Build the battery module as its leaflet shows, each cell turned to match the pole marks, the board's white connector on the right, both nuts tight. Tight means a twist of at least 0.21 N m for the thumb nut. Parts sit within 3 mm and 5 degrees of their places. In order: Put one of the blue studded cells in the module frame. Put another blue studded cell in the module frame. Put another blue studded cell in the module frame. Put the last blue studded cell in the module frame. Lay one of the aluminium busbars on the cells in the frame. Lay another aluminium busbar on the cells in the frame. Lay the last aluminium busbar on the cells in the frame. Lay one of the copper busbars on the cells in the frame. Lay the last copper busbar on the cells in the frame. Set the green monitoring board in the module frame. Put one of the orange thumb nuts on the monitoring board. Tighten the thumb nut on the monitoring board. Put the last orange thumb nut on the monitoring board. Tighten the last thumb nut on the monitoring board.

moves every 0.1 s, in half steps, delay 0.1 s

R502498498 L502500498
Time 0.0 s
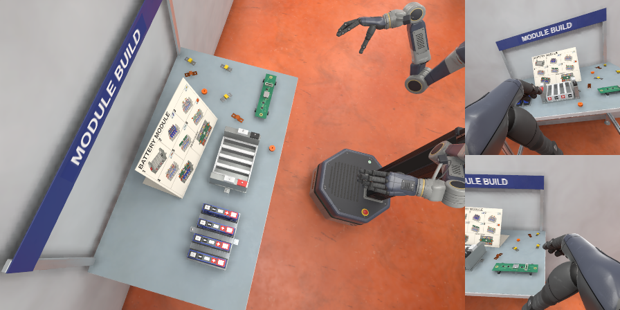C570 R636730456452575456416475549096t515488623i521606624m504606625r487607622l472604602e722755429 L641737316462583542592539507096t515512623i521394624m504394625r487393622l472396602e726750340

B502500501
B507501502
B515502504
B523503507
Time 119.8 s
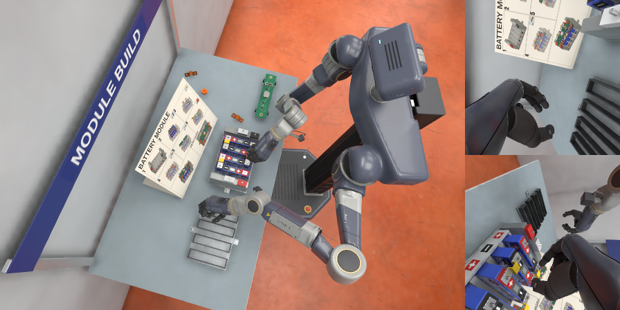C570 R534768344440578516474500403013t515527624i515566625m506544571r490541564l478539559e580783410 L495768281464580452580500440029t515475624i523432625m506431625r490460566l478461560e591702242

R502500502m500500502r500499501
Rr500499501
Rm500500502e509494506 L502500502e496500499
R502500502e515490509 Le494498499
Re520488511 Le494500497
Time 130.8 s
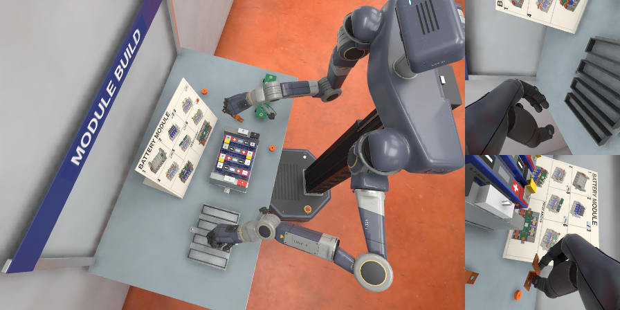C570 R512776399456575550425500434004t515532625i517558626m507545563r490543556l478542551e620761419 L504768255473580446589500455029t515475624i523432625m506431625r490460566l478461560e606696238

R552484391498478500500t502512497i501488496
R548484390500476500500t501511497i501490497
R543488389500474500500t501508498i501493498
R537492388500474500500m500499501r500500501
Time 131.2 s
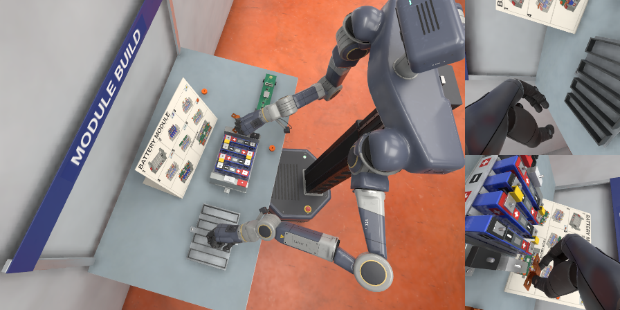C570 R524772371447575540440500420005t516532625i516558626m507545563r490543556l478542551e618761421 L504768255473580446589500455029t515475624i523432625m506431625r490460566l478461560e605696238

R531498386498474498500i501492497m500499502l501500501
R525502383498474498500t501509498i502490497
R517504383500472500500i502491497
R509506386500470500500t501510497i502490497e413486474
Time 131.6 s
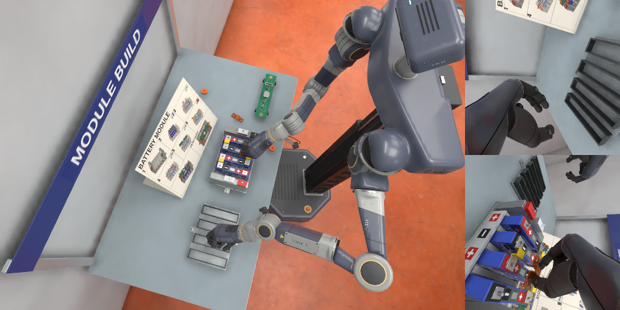C570 R529772347441575530455501411004t516532625i516558626m507544564r490543557l479542552e606761419 L504768255473580446589500455029t515475624i523432625m506431625r490460566l478461560e605696238

R503508397498474500500t501512496i501488496m500501499l500500499
R500510415498478500500t501513496i501487495r500500499
R499512443498484500500t501514496i502485495
R499510471498492500500t502515495i503484494m500500499
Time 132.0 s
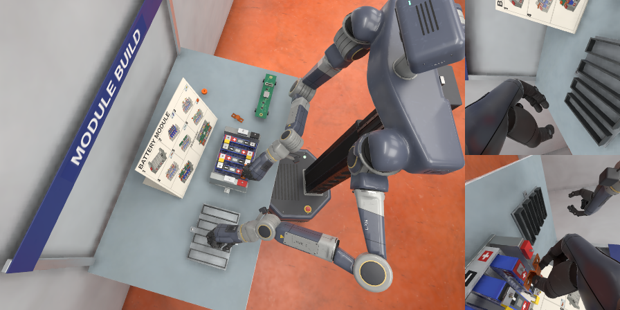C570 R529775324437575519472501404004t516532624i516558626m507545564r490543556l478542551e588757411 L504768255473580447589500455029t515475624i523432625m506431625r490460566l478461560e605696238

R500504490498496500500
Rt501511497i502488496
Rt500507498i501492497
R502500502498500500500i501492498m500500501r500500501l500500501
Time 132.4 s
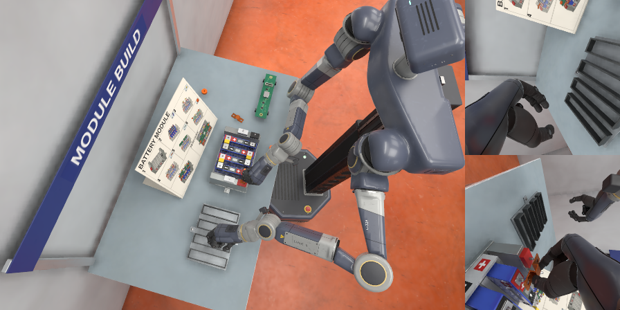C570 R528776323437575517474501403004t516532625i516558626m507545563r490543556l478542551e588756411 L504768255473580446589500455029t515475624i523432625m506431625r490460566l478461560e606696238

hold
Rm500499502l500499501
R502502500498498500500
R502506500
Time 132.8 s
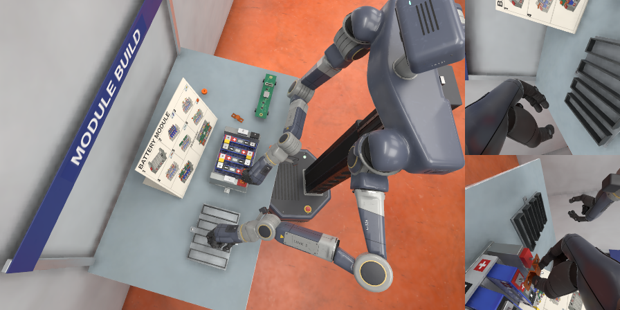C570 R528776323437576517474500403004t516532624i516558626m507544564r490543557l478541552e588757411 L504768255473580447589500455029t515475624i523432625m506431625r490460566l478461560e606696238

R502512502
R502516502
R502514500
R502512502
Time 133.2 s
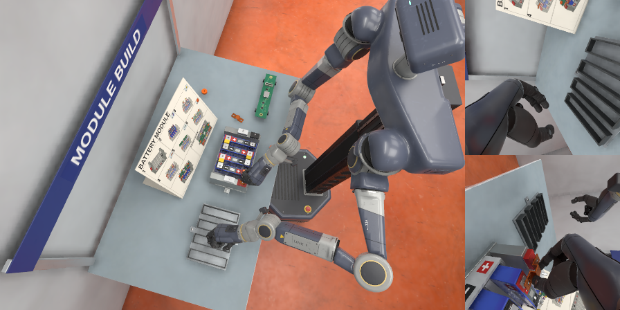C570 R528780322437576516475499403004t515532624i516558626m507544565r490543557l478541552e589757412 L504768255473580446589500455029t515475624i523432625m506431625r490460566l478461560e606696238

hold
hold
hold
Rt500504499i500496499
Rt500499500i500499500
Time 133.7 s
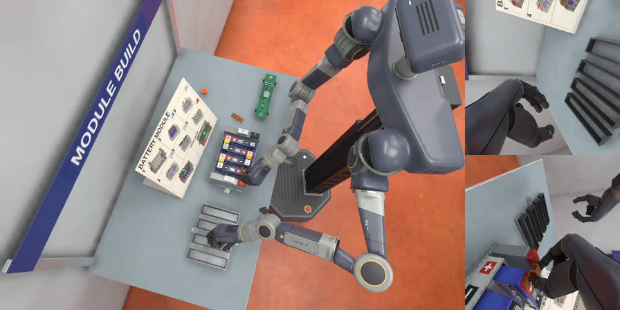C570 R528780322437576516475499403004t515532624i516558626m507544565r490543557l478541552e589757412 L504768255473580446589500455029t515475624i523432625m506431625r490460566l478461560e606696238

Rt500498500i500501500
Rt500497500i500502500
R504500503t500496500i500504499
Rt500493500i499509499m500500502r500500502l500500502
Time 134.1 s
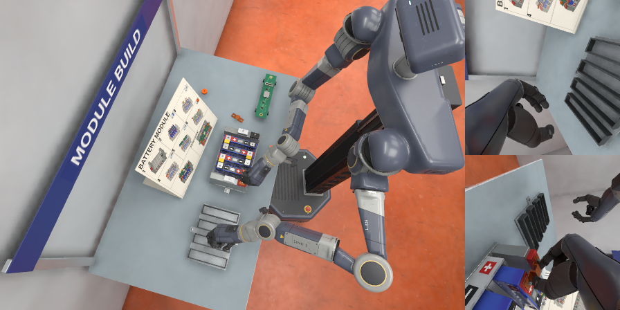C570 R528780322437576516475499403006t515531624i516560627m507544565r490543557l478541552e589757412 L504768255473580447589500455029t515475624i523432625m506431625r490460566l478461560e606696238

Rt500492500i499509499r500498504l500500503
Rt501491501i499509500m500498504r500500504l500500503
Rt501492501i499507500m500498505r500498505l500500503
Rr500499505
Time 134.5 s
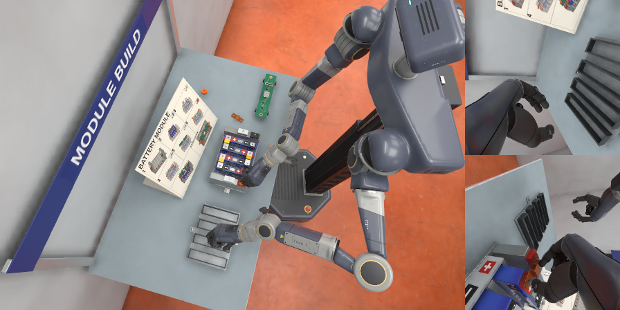C570 R528780323437576516475499403015t514524624i515566625m507543569r490542561l478541555e589757412 L504768256473580446589500455029t515475624i523432625m506431625r490460566l478461560e605696238

hold
Rt502498500m499500502l501500501
Rt503500500i500501501l501498503
Ri500500501m500501502l500500501
Rt503501500i500499501l500499501
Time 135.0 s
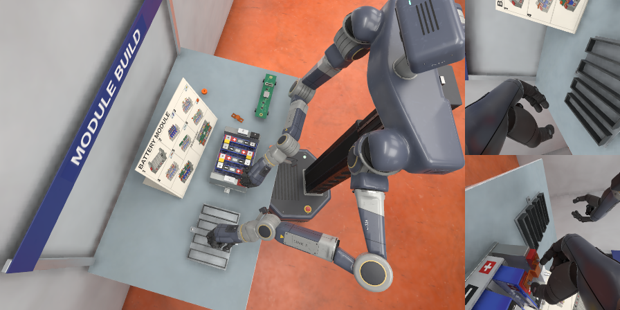C570 R528780322437576516475499403020t514521624i514570625m506542573r490541566l478540559e589757412 L504768255473580446589500455029t515475624i523432625m506431625r490460566l478461560e606696238

Rt503502500i501497500m500501501 Li500499500
Rt503502500i501497500 Lt500502501i500496501m500503499
Rt504503500i501496499 Lt500512502i499485502m499514489
Rm500501501 Lt500525501i496473501m499522473
Rt503503500i500496499 Lt500531498i494472498m500521458
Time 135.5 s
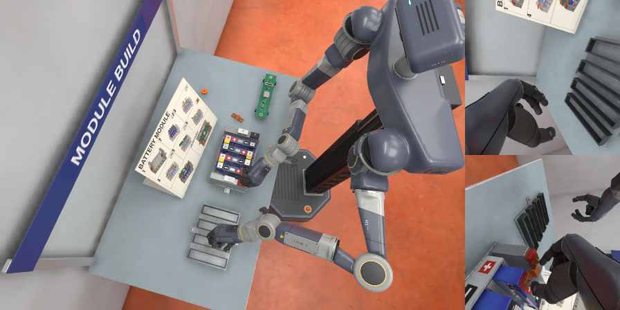C570 R528780322437576516475499403018t515522624i515568625m506543574r490541566l478539559e589757412 L504768255473580446589500455037t515483626i523421627m505441618r490460566l478461560e606696238

Rt503503500i500497500 Lt500524497i494479496m501509466
Rt503503500i500497500 Lt500513497i495490497m501502483
Rt503503500 Lm500501494
Li499499500m500501495
